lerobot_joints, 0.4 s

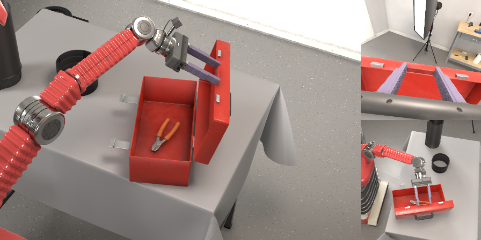R joints -72 48 32 -52 63 61, 462 764 1232, 83 31 -47, 35 -94 0, 70. Camera 883 -652 2416, -25 68 -69, 91 40 7
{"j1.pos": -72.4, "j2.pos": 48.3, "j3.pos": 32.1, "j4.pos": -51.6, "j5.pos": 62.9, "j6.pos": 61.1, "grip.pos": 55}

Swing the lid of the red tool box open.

{"j1.pos": -72.4, "j2.pos": 48.4, "j3.pos": 32.2, "j4.pos": -51.8, "j5.pos": 62.7, "j6.pos": 61.2, "grip.pos": 67}
